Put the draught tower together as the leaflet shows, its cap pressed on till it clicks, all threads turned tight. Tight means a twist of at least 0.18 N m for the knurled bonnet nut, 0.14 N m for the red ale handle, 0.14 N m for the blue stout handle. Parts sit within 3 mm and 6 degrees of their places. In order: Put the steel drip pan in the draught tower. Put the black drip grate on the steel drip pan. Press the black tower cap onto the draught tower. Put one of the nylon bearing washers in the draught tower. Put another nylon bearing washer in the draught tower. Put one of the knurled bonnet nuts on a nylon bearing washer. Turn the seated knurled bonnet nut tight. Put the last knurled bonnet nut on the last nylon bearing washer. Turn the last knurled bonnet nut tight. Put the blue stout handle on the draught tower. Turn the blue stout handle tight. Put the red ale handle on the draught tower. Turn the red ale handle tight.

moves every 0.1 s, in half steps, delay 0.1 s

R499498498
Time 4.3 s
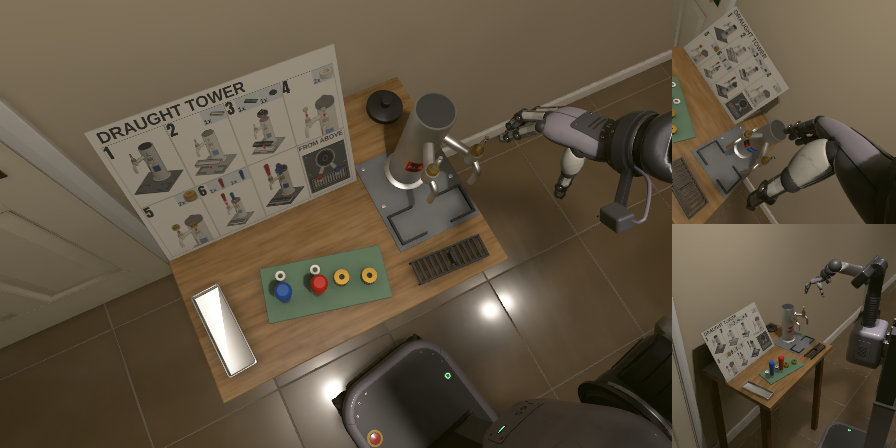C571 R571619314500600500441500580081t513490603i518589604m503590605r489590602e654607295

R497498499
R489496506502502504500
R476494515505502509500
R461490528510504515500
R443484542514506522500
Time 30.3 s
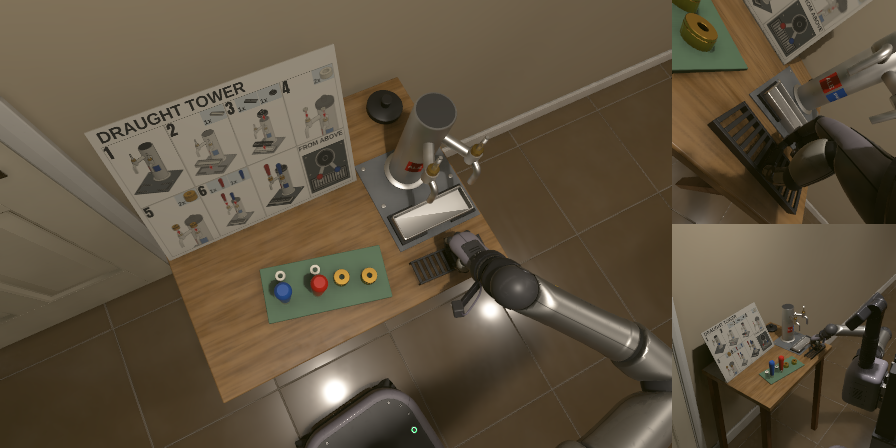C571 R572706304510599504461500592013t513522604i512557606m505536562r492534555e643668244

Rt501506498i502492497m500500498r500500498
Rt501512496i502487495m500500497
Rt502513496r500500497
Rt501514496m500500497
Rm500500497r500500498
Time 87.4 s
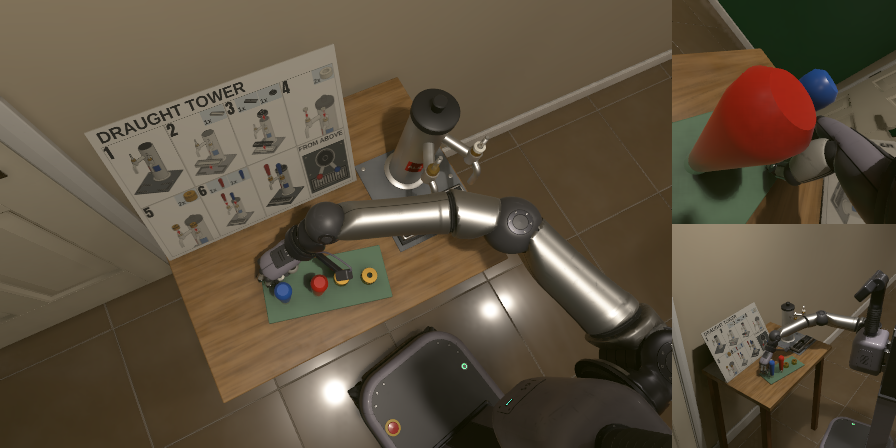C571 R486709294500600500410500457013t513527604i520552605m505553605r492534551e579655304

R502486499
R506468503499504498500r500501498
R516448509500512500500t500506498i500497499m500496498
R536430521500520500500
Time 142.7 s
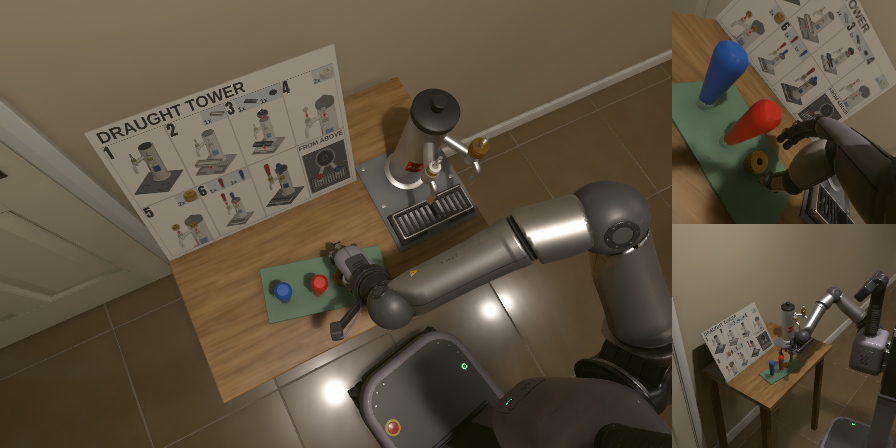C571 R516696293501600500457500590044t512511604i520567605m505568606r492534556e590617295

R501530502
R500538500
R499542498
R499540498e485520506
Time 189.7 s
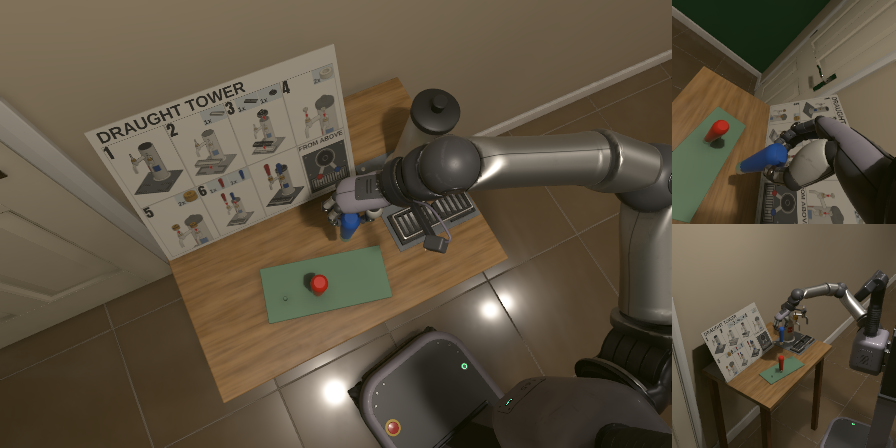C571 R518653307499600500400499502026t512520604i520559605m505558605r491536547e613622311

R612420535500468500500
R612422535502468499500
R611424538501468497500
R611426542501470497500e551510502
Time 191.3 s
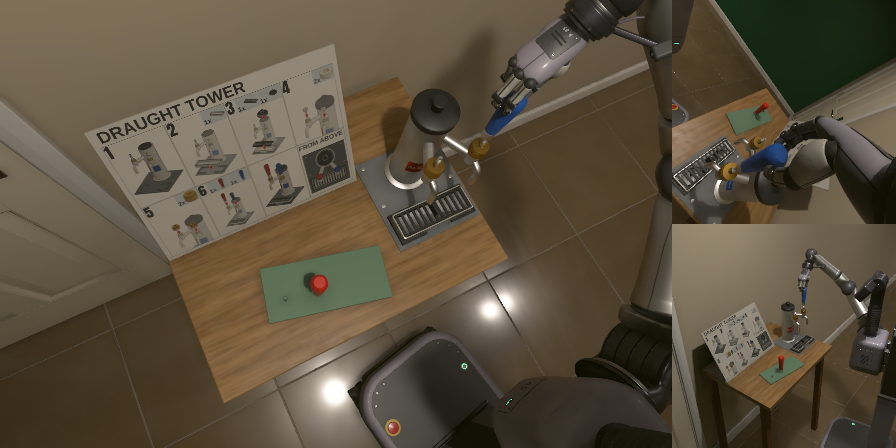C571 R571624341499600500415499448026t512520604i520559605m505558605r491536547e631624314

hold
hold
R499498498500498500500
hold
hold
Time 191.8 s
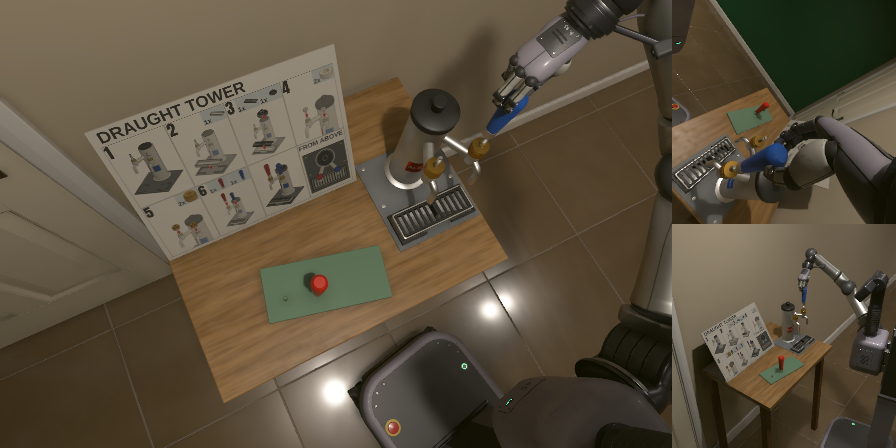C571 R572624341499600500415500448026t512520604i520559605m505558605r491536547e631624314

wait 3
R500498496
R499496494
hold
hold
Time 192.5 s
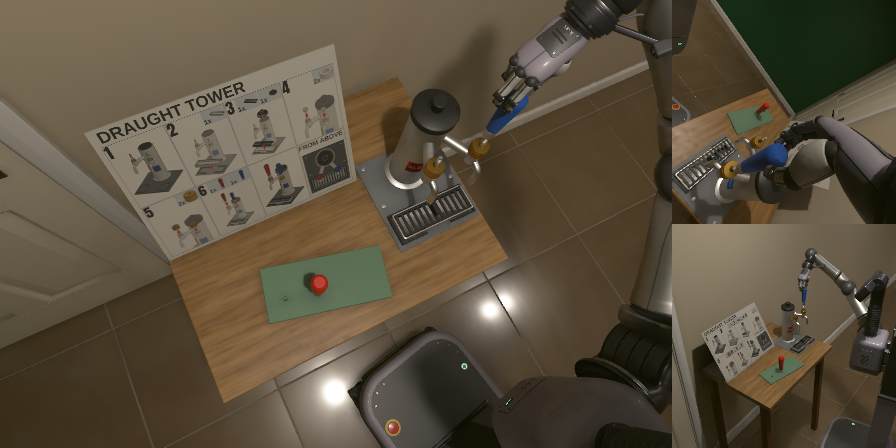C571 R572624341499600500415499447026t512520604i520559605m505558605r491536547e631624314

R498498496
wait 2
R498500496
R500502496
R502504495
R502506495
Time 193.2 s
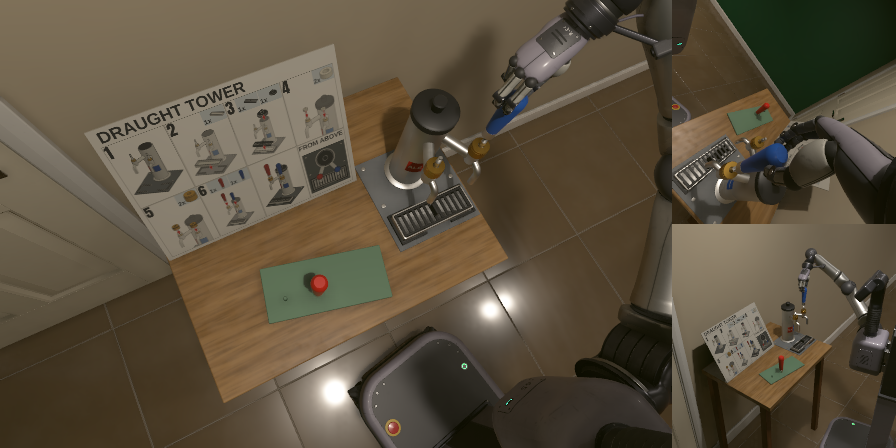C571 R571624341499600500415499447026t512520604i520559605m505558605r491536547e631624314

R500508496
R500510496
R499510498
R499510498e507514508
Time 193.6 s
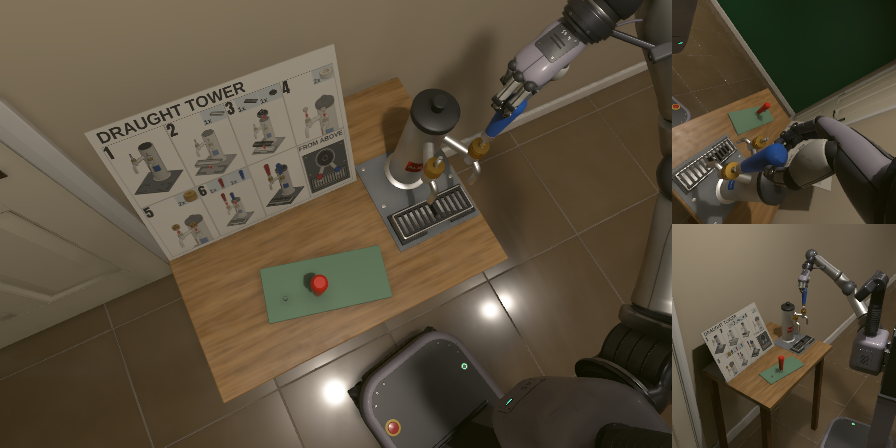C571 R572625341499600500415499447026t512520604i520559605m505558605r491536547e632625314

R499510498e507514505
R498510496
R501508497
R500504496
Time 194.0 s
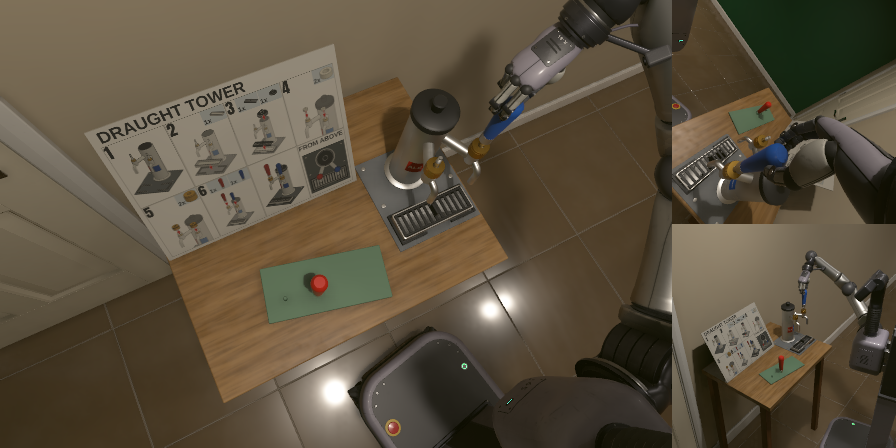C571 R572627341499600500415499447026t512520604i520559605m505558605r491536547e634627315

hold
R498498496t503511498i500495499
hold
hold
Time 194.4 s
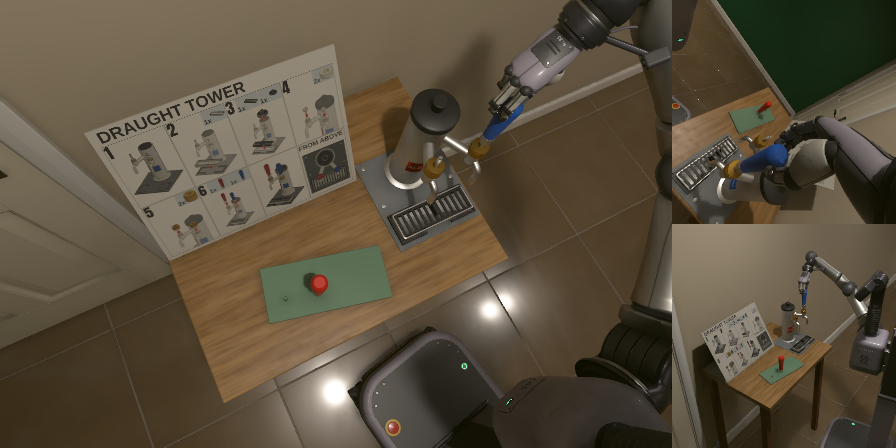C571 R572628341499600500415499447026t511520604i520558605m505558605r491536547e634627315

hold
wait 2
R500498496500508500500
R500498496499546498500t503515496i499493498m499494497
R500498496499592498500t503517495m499493497
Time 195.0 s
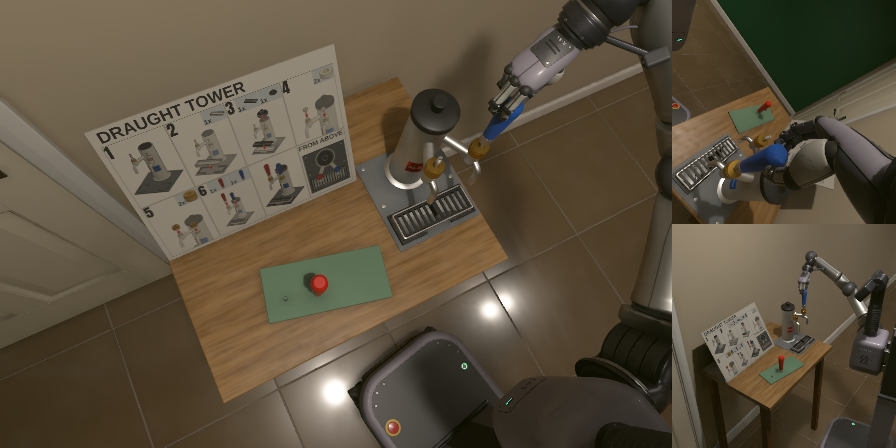C571 R572628341499600500414499449026t512520604i520558605m505558605r491536547e634627315

R500498496500626500500t503518495i499492498m500492497
R500498496501640502500e584496475
R497498495501644502500
R497498495501646502500
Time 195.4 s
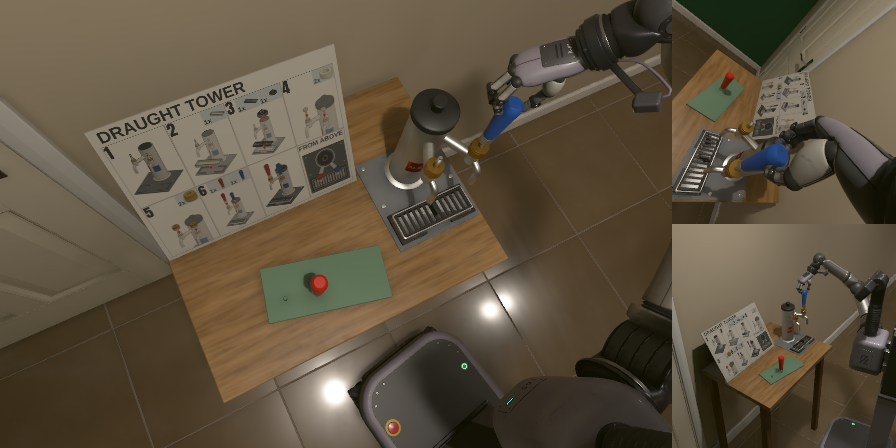C571 R572628341501600500401501514025t511521604i521558605m505558605r491536547e646626312

R497498495501646502500e510462472
R497498495503648501500
R497498495503648501500
R498498496503648501500e437438472
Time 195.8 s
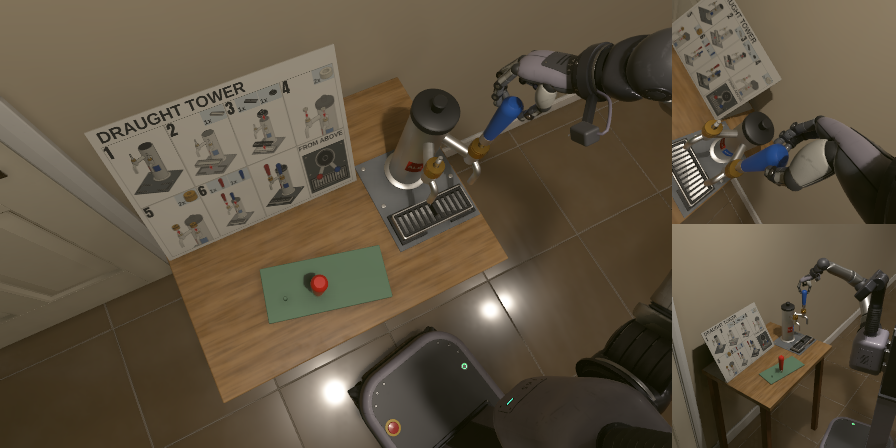C571 R572628341501600499444501583025t511521604i521558605m505558605r491536547e650621307

R496498497502648499500
R496498497502638499500t504513497i499493499m499493498e407432459
R496498497502596499500t501504499i500498499m500498499
R498498496504540498500t500499500i500501500m500501500
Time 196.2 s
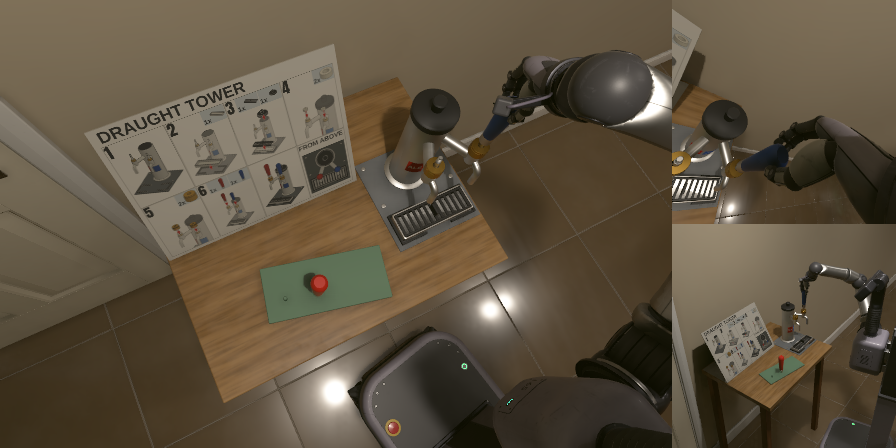C571 R572628341500600499521501598025t511521604i521558605m505558605r491536547e638611302

R499500498502468499500t500498500i500502500m501502500
R499500498500412500500t501497500i500503500m500503500
R499500498500378500500t501496500i500504500m500504500
R499498498500364500500e580562530
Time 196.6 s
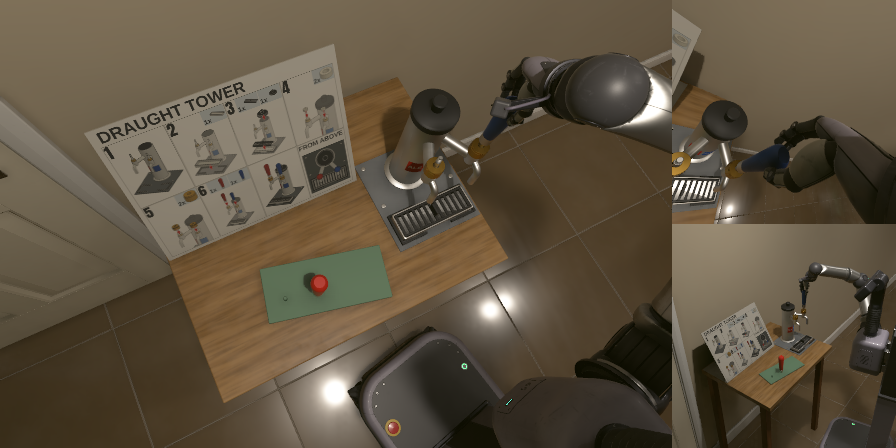C571 R572628340500600499503501600031t511518604i521561605m505561605r491536547e639609300

R499498498500362500500t500497500m500501500r500499502
R499498498501360502500t501498500i499501500r500499504
R499498498501360502500m500501500r500500505
R500496500501360502500m500501500r500499505e502548533
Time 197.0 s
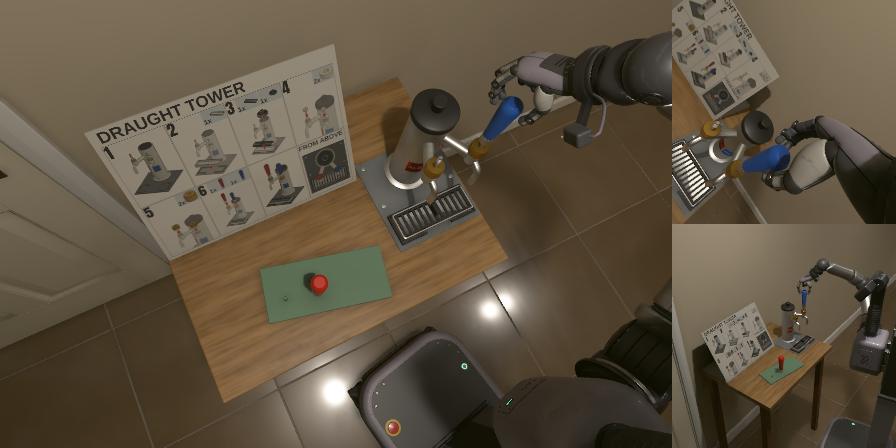C571 R572628340501600499431501573036t511515604i521564605m505563605r491535549e650618305

R500498500501360502500t501500500r500499504
R498498501501360502500r500499504
R497500499501360502500
R497498499501366502500t501504500i500496500m500496500
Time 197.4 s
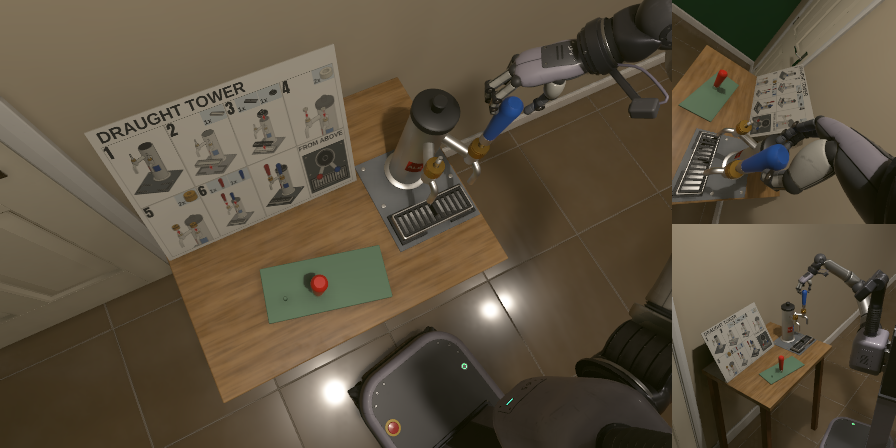C571 R572628341501600500400501502037t512515604i520564605m505564605r491534555e648625310

R498500496501398502500i500495500
R498500496501438502500t500504500m500496500
R501498497500484500500t500504500i500495500m500496500e485506506
R501498497500520500500t500499500m500496500
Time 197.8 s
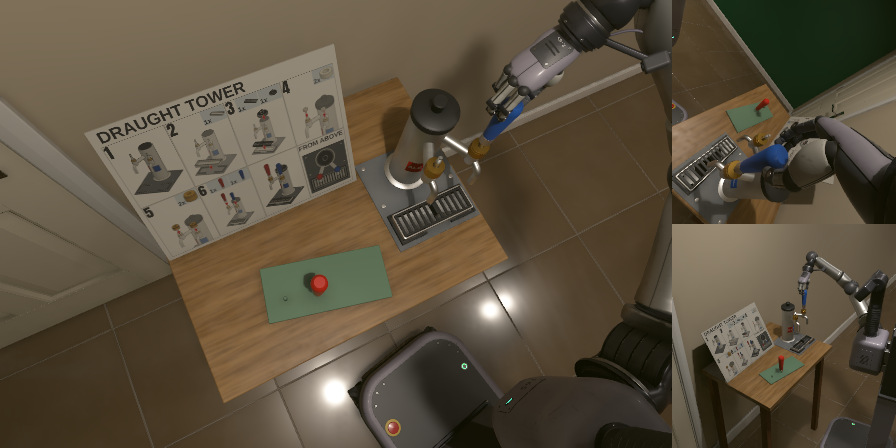C571 R572628341500600500413500450030t513517604i520559605m505560605r491534556e636625313

R499498498500566500500t500504500i500498500m500499500
R499500498502606499500t501511498i499496499m500497499r500500497
R501498497500632500500t501515497i499495498m500496498
R500498496500642500500t502514497i499494498m500495498e569486467
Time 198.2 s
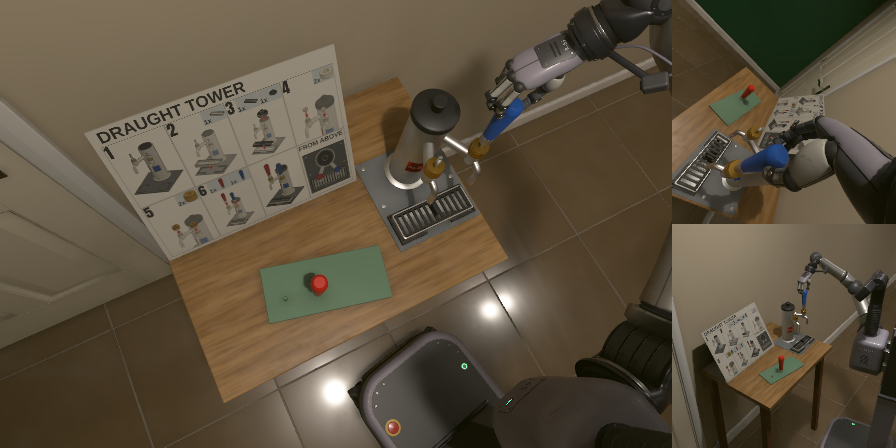C571 R572628341501600500401501486027t512519604i520558605m505559605r491534554e642625313

R498498496501644502500t503514497i499492498m500494498r500500498
R496498497501646502500r500500498
R496498497501646502500t504515496i498490498m500491498r500500498e496454468
R496498497503646501500r500500498
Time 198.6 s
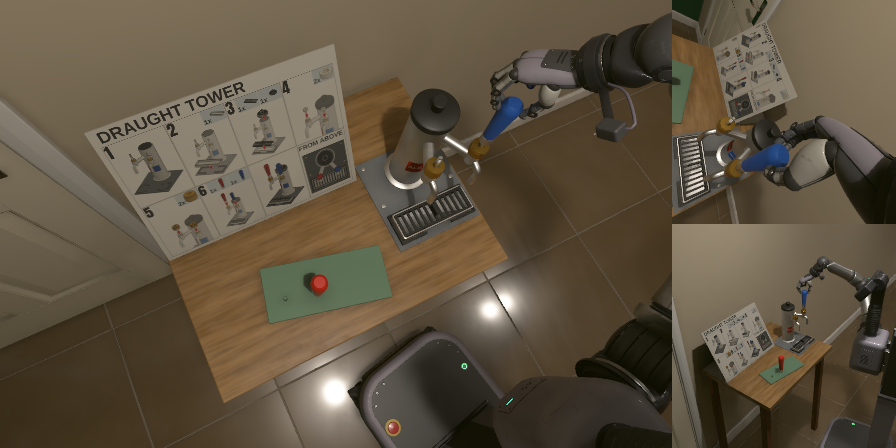C571 R572628341501600499422501563026t511520604i520558605m505559605r491534551e652622307

R496498497503646501500
R498498496502648499500t504516496r500501498e424436468
R499498498502648499500
R498498496502640499500t503512497i499493498m499494498
